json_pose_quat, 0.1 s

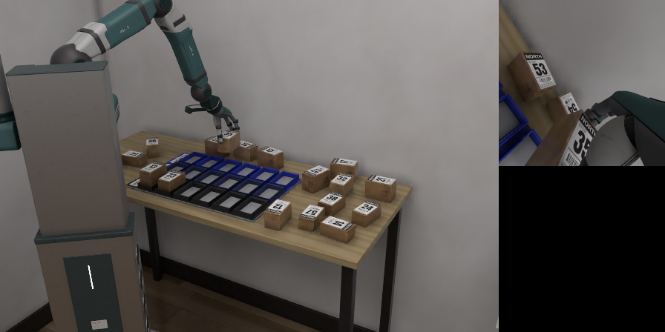R 425 -459 140, -13 -21 -97, 83 -56 0, 96, tips 15 -11 123, 21 104 125, 4 98 126. Base. Camera -1471 -329 851, 91 -10 -40, -12 -99 -3
{"arm": {"position": [0.425, -0.459, 0.140], "rotation": [0.060, 0.875, 0.468, -0.107], "gripper": 0.096, "thumb": [0.015, -0.011, 0.123], "index": [0.021, 0.104, 0.125], "middle": [0.004, 0.098, 0.126]}, "base": [0.000, 0.000, 0.000]}

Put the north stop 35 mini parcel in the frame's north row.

{"arm": {"position": [0.372, -0.499, 0.120], "rotation": [0.059, 0.894, 0.428, -0.119], "gripper": 0.082, "thumb": [0.015, 0.009, 0.127], "index": [0.020, 0.096, 0.127], "middle": [0.005, 0.094, 0.126]}}
